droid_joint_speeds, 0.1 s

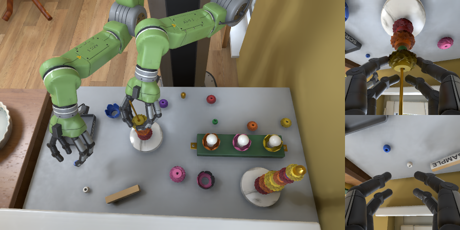R joints 35 -23 40 93 161 88 54, 479 -438 124, 55 -24 -80, 40 92 0, 41, tips 18 -27 147, 18 29 147, -18 28 147, -18 -28 147. L joints -58 -8 44 75 13 -90 -41, 420 -230 154, 50 -35 -79, 57 82 -1, 45, tips 18 30 147, 18 -31 147, -18 -12 143, -18 13 142. Torso joints 737. Base. Camera 697 -135 753, -43 2 -90, 16 99 -5

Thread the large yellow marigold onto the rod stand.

[0.00, -0.01, 0.00, 0.01, 0.00, 0.00, 0.00, 0.73, 0.000, -0.027, 0.018, 0.000, 0.047, 0.018, 0.000, 0.044, 0.019, 0.000, -0.044, 0.019, -0.05, -0.30, 0.13, 0.26, 0.02, -0.12, 0.07, 0.55, 0.000, 0.055, 0.008, 0.000, -0.059, 0.008, 0.000, -0.129, 0.030, 0.000, 0.129, 0.030, 0.000, 0.000, 0.000, 0.00]
